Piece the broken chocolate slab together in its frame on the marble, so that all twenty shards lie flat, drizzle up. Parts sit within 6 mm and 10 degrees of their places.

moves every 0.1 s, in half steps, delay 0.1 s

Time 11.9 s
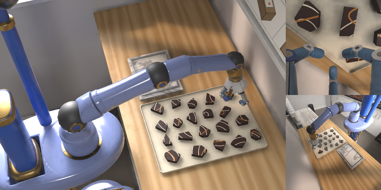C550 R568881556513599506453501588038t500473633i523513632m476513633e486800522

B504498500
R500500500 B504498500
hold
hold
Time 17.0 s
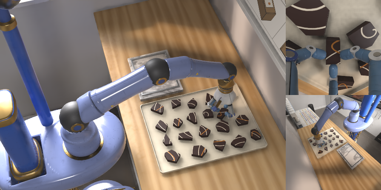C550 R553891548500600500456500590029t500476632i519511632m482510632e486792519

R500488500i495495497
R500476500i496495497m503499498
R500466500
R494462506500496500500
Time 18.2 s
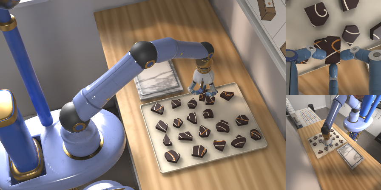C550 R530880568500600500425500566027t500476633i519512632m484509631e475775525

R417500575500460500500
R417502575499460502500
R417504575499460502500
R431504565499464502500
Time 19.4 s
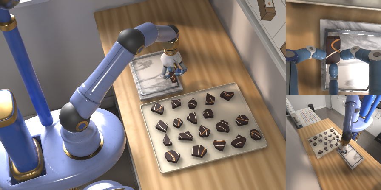C550 R499881595500600500402500521027t500476632i519511632m484510631e465772537

R495506502498500499500i494492495
R492514506497500501500
R494518504
R498520499
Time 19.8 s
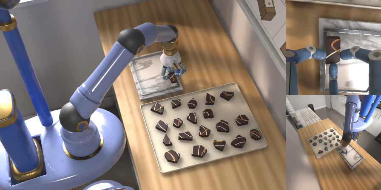C550 R499882596500600499402500521027t500476632i519511632m484509631e465773538

R499518497t500508495i494491494m502499499
R500518500
R502514501
R504510499
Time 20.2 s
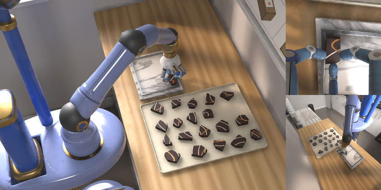C550 R498887596499600499402499521027t500476632i519511632m484509631e466776539

R504504499
R504500499
hold
hold
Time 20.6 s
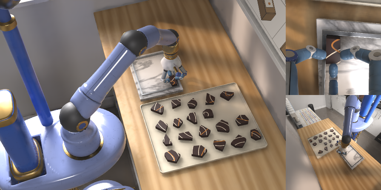C550 R499888596499600499402499521027t500476632i519511632m484509631e467777540

Rt500506497i494494496m501499500
Rt500502499i498497499
R500498500t500499500i501500500m499500500
Rt500498500i501501500m499501500
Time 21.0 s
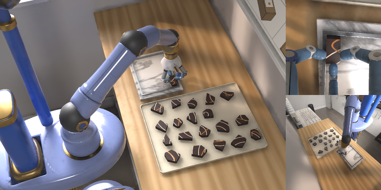C550 R499888596499600499402499521028t500476632i519512632m484509632e467777540

Rt500497500i502501500m498501500
Rt500497500i503502500m496503500
Rt500493501i508504501m490506501
Rt500494500i507503500
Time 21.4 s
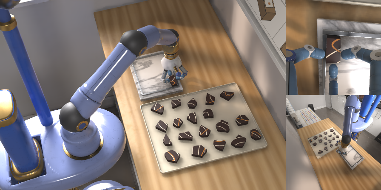C550 R499888596499600499402499521034t500473632i522513632m481511632e467777540

Rt500496500
hold
R500498500
R500488500
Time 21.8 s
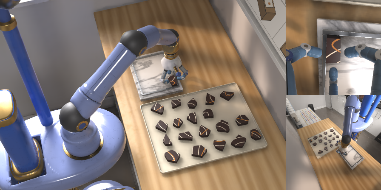C550 R499888596499600499402499521048t500468632i528516633m473516633e467777540

R500478500500502500500
R498474493500516500500
R494474487501534498500e477472498
R488476475501564498500
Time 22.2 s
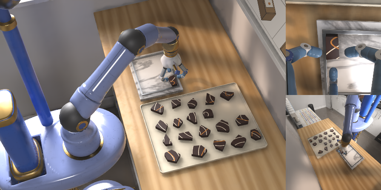C550 R499883595499600499405500530048t500468632i528516633m473516633e466774539

R483482464498592499500
R482490460500604500500
R482496460500606500500
R480498459500606500500
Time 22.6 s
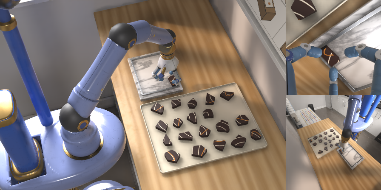C550 R495880587500600500445500584048t500468632i528516633m473516633e458766538

R482498460498604499500
R483498458498604499500
R482500460500606500500
R480500459500606500500
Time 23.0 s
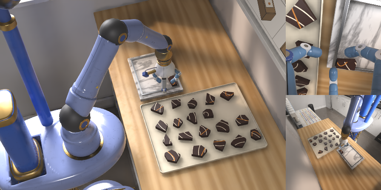C550 R492880578500600500523500597048t500468632i528516633m473516633e451761538

R482498460500604500500
R482498460500604500500e465486509
R482500460500606500500
R480502459498604499500
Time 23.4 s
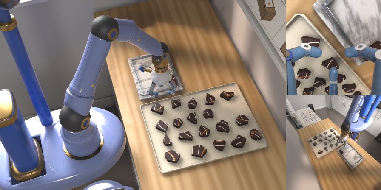C550 R488880569500600500587500550048t500468632i528516633m473516633e444757538

R480504459498604499500
R482508460500606500500
R483510462500602500500
R486510472500574500500
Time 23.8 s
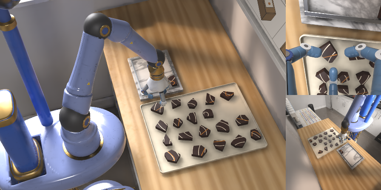C550 R484882560500600500596500472048t500468632i528516633m473516633e438755540

R491508482500544500500
R497506490498522499500
hold
hold
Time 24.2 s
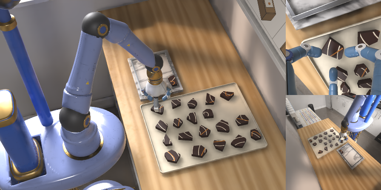C550 R482883557500600500583500444048t500468632i528516633m473516633e437755541

hold
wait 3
R498500499
hold
hold
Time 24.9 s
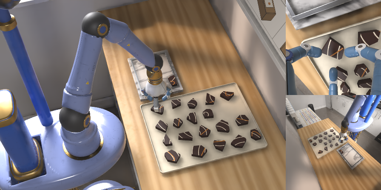C550 R482883557500600499583499444048t500468632i528516633m473516633e436755541

hold
R500516500502500501500t500500501i500501501m499500501
R499530497
R499532497
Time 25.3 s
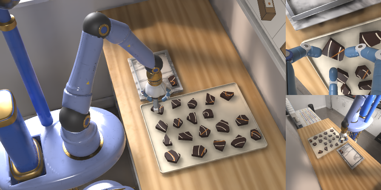C550 R482886557500600500583500444048t500468633i528516633m472516633e438756541

R498526499
R500518500
R500512500
R500506500
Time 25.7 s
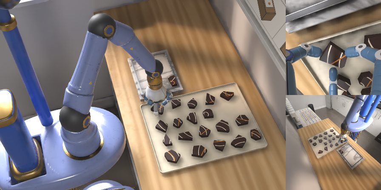C550 R482891557500600500583500444049t500468633i528516633m472516634e441759543

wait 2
Rt500503499i498498499m502499499
Rt500505499i496497499m504498499
hold
Rt500502500i495498500m505497500
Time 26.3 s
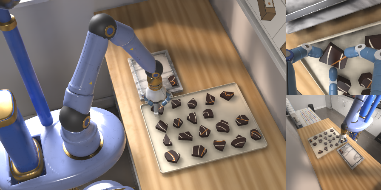C550 R482892557500600500583500444045t500470633i527515633m473515633e442759544

Rt500502500i495498500m505498500
Rt500503499i499500499m501500499
Rt500505498i496498497m504498497
Rt500507497i492496495m508496495
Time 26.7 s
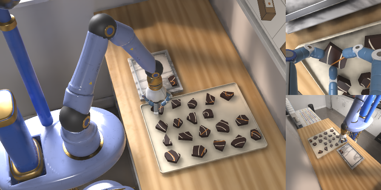C550 R482891557500600500583500444039t500474632i524514633m476514633e442759543

Rt500507497i490494494m510495494
R500492500m510495495
R500484500i489495495
R500472500t500505498
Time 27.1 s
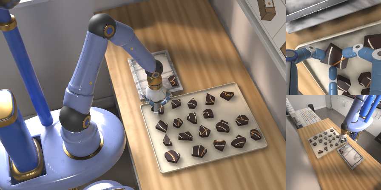C550 R482890557500600500583500444037t500476631i525512632m476513632e441759543

R500462500502498501500m510496495
R502464505500486500500i488497494
R506470515500470500500
R509476529500442500500
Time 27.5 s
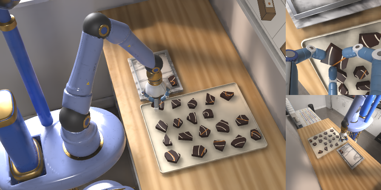C550 R482883558500600501587500451037t500477632i525513633m476513632e438755540

R512482538498418499500
R515488543498408499500m511497495
R514494545500404500500
R515496543500406500500e520510503
